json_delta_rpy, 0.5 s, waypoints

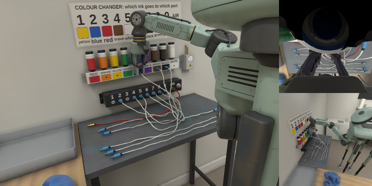R 772 36 243, 18 0 -98, 0 -100 0, 25. Base. Camera -10 360 416, 88 -35 -33, -40 -91 -8

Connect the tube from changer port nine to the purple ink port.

{"arm": {"position": {"x": -41.0, "y": 17.5, "z": 33.3}, "rotation": {"roll": 0.3, "pitch": 0.4, "yaw": 9.6}, "grip": 0.25}}
